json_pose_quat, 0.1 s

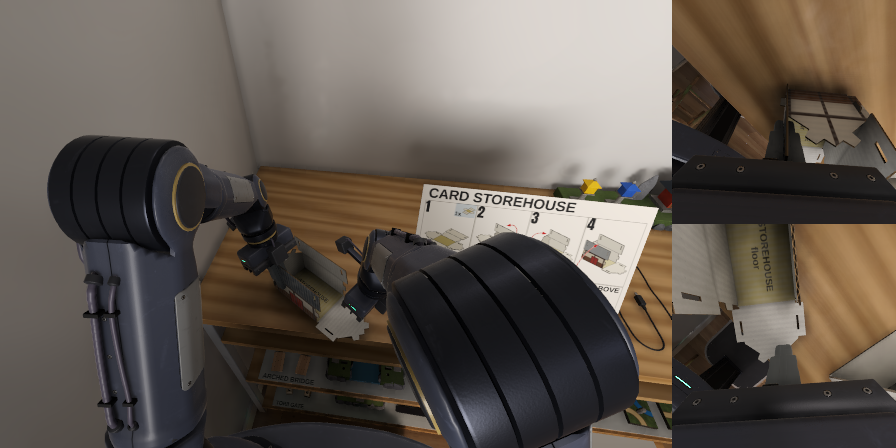R 383 -9 58, 11 14 -98, 81 -59 0, 0. L 429 170 61, -19 -26 -95, 82 -57 -1, 2. Base. Camera 52 10 654, 69 7 -72, 11 -99 0
{"right": {"position": [0.383, -0.009, 0.058], "rotation": [0.039, -0.889, -0.450, -0.080], "gripper": 0.000}, "left": {"position": [0.429, 0.170, 0.061], "rotation": [0.070, 0.875, 0.457, -0.147], "gripper": 0.002}, "base": [0.000, 0.000, 0.000]}

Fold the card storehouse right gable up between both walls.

{"right": {"position": [0.351, -0.015, 0.047], "rotation": [0.011, -0.898, -0.440, -0.028]}, "left": {"position": [0.436, 0.176, 0.061], "rotation": [0.072, 0.882, 0.437, -0.160], "gripper": 0.000}}
